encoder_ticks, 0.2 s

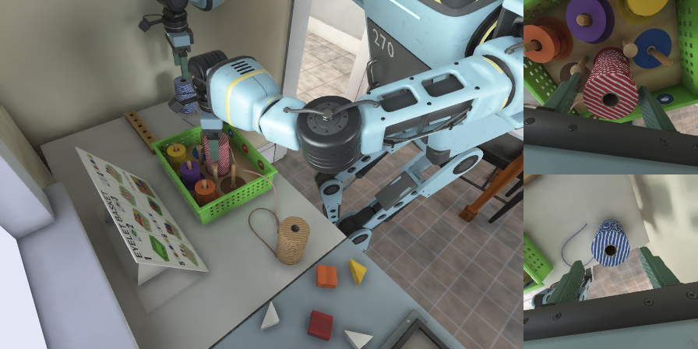R joints 99 48 -79 77 79 -85 17, 585 -357 841, 1 0 -100, 19 -98 0, 77. L joints 95 2 -82 68 68 -89 52, 527 -30 797, -1 2 -100, -23 -97 -2, 77. Torso joints 411. Base. Camera 587 546 1327, -21 -63 -75, -97 25 6
3179,2589,1148,2921,2949,1079,2245,77,3128,2068,1113,2822,2817,1030,2639,77,411,0,0,2048

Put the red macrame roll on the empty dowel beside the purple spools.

3179,2589,1148,2921,2949,1079,2245,77,3129,2068,1114,2822,2818,1029,2639,72,411,0,0,2048
